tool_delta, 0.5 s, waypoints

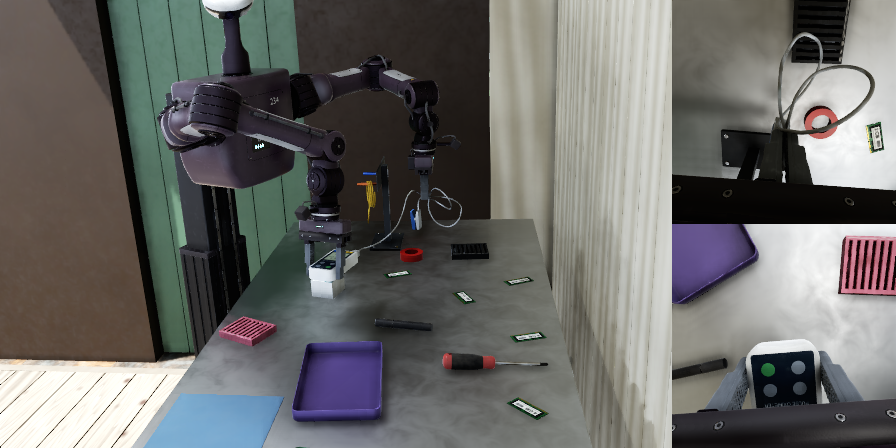R -69 606 1524, -8 98 -16, -88 1 47, 65. L 210 572 1975, -2 100 1, -17 0 -99, 3. Base. Camera 1585, -2 31 95, 100 7 0

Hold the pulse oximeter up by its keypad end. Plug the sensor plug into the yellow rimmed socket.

R539480510501499493490 L488542500500500500497 B500500500
